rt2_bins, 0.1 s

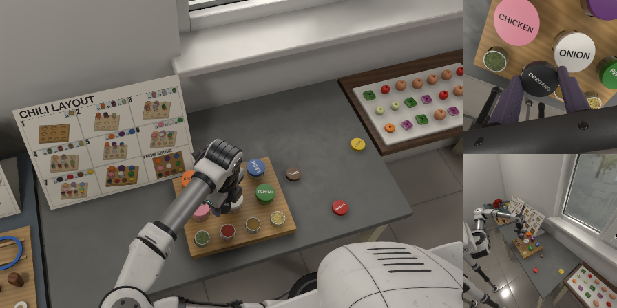R 593 66 132, 1 0 -100, 61 -80 1, 43. Base. Camera 109 241 1165, 50 -20 -84, -33 -94 3

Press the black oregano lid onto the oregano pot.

0 122 142 121 128 128 128 180 128 128 128
